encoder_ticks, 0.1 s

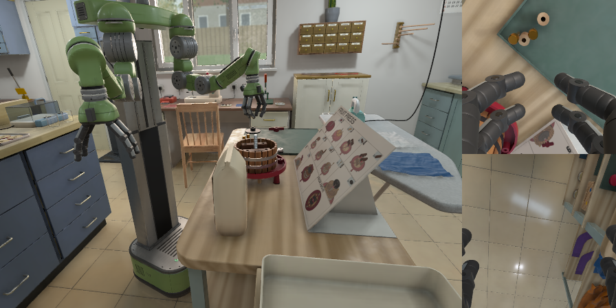R joints 48 3 84 30 110 159 29, 394 -548 216, 0 0 -100, 84 55 0, 126, tips 18 -74 147, 18 74 147, -18 74 147, -18 -74 147. L joints -7 -9 80 49 66 -155 -42, 526 139 190, 8 -1 -100, 43 90 2, 28, tips 19 22 147, 18 -22 147, -18 -22 147, -18 22 147. Torso joints 820. Base. Camera 1033 -941 462, -48 80 -37, 86 50 -3
2596,2084,2999,2391,3300,3859,2376,126,18,-74,147,18,74,147,-18,74,147,-18,-74,147,1966,1945,2963,2605,2801,287,1565,28,19,22,147,18,-22,147,-18,-22,147,-18,22,147,820,0,0,2048

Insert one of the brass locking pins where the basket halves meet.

2597,2079,3004,2393,3299,3860,2375,126,18,-74,147,18,74,147,-18,74,147,-18,-74,147,1966,1929,2964,2623,2805,290,1527,28,19,22,147,18,-22,147,-18,-22,147,-18,22,147,820,0,0,2048
